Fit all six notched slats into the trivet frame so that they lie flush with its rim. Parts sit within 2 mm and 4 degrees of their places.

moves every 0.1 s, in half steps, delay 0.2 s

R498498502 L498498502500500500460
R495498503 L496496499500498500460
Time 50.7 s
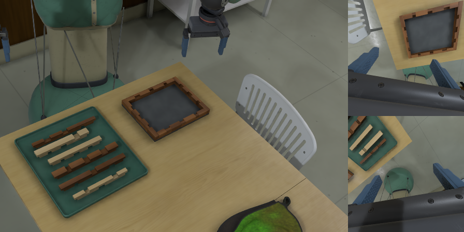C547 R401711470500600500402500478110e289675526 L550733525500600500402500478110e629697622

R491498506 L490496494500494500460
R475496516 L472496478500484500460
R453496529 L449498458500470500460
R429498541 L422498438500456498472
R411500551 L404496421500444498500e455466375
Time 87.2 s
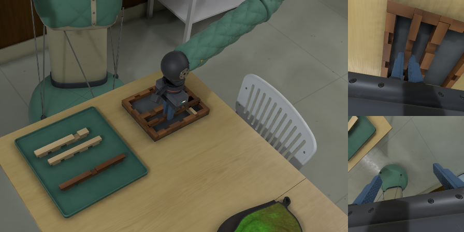C547 R375711486500600500402500478110e269686546 L529780498501600500438500579011e615693584

L500512502e493500487
L500512502e493500487
Le496504491
hold
hold
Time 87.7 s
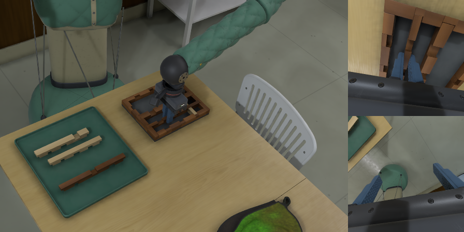C547 R375711486500600500402500478110e269686546 L528783498501600500438500579011e615693583

L500500502500500500514
hold
hold
hold
hold
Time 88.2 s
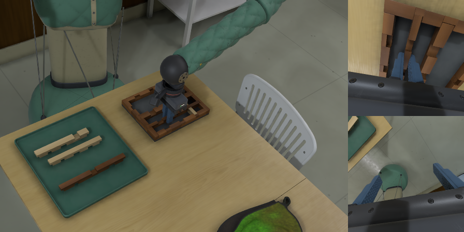C547 R375711486500600500402500478110e269686546 L528783498501600500438501579011e615693583

hold
hold
hold
L503492503
L502486502
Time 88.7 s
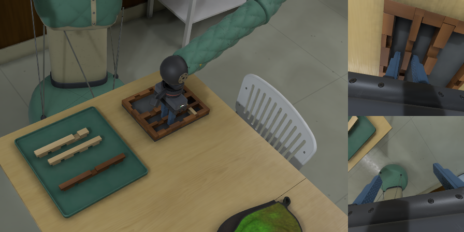C547 R375711486500600500402500478110e269686546 L528783498501600500438501579025e615693583

L500468502
L498444502
L489434498500500500509
L471440490e480472474
L442462480e463474445
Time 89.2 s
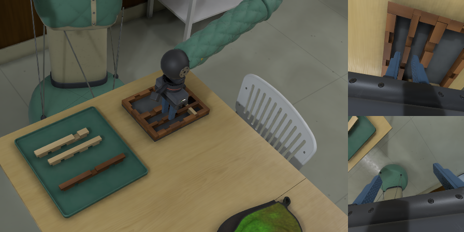C547 R375711486500600500402500478110e269686546 L528775498501600500438501579025e615692585

L409480467e444480414
L384494461e427490394
L371498455e412494385
L365498455e402492385
L365498455e397496390
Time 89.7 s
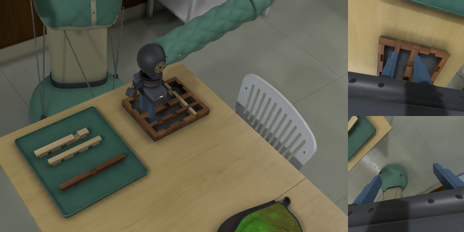C547 R375711486500600500402500478110e269686546 L507769490501600500438500579034e605685570

L365496455e395500397
L367498454e392506404
L377502456498502502500e394512413
L397506464e408516431
L425506476e429518448
